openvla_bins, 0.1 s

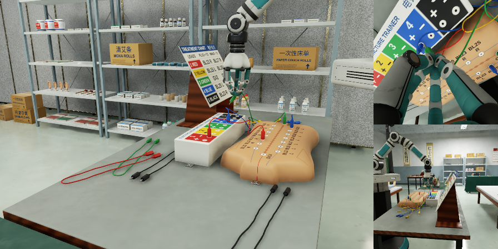R 191 -129 1180, 1 96 27, 82 15 -56, 6, tips 0 -12 147, 6 -3 150, 6 9 148, -7 8 148, -9 -3 147. Base. Camera 395, -1 -96 -27

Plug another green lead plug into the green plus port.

127 128 128 128 128 128 0 128 128 128 126 128 127 127 127 127 129 127 127 129 128 127 128 128 128
